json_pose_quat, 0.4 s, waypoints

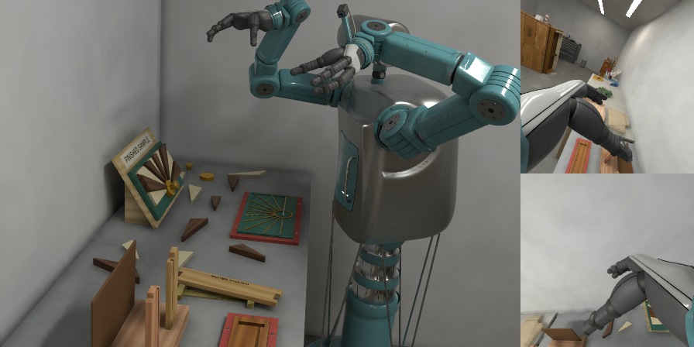R 499 64 1355, 39 77 -50, 91 -42 6, 96, tips 15 -12 123, 21 106 124, 4 106 125. L 382 469 1337, 91 15 -38, 18 -98 2, 96, tips 15 12 123, 21 -106 124, 4 -106 125. Base. Camera 604 1552 1529, -13 -93 -34, -99 11 7
{"right": {"position": [0.499, 0.064, 1.355], "rotation": [0.247, -0.720, -0.479, -0.436], "gripper": 0.096, "thumb": [0.015, -0.012, 0.123], "index": [0.021, 0.106, 0.124], "middle": [0.004, 0.106, 0.125]}, "left": {"position": [0.382, 0.469, 1.337], "rotation": [0.041, -0.827, -0.079, -0.555], "gripper": 0.096, "thumb": [0.015, 0.012, 0.123], "index": [0.021, -0.106, 0.124], "middle": [0.004, -0.106, 0.125]}, "base": [0.000, 0.000, 0.000]}

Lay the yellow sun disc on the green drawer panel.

{"left": {"position": [0.422, 0.432, 1.288], "rotation": [-0.136, -0.832, -0.068, -0.533]}}
